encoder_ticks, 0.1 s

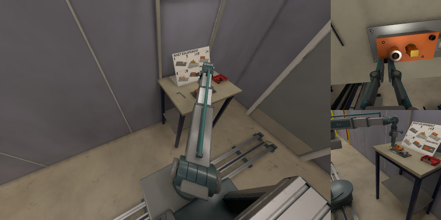R joints 41 97 116 116 0 -96 -38, 566 -456 915, 0 0 -100, -6 -100 0, 8. Torso joints 573. Base. Camera 24 137 1558, 58 -27 -77, -43 -90 0
2519,3147,116,116,2046,951,1615,8,573,0,0,2048

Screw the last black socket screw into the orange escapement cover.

2515,3147,115,115,2048,950,2036,5,573,0,0,2048
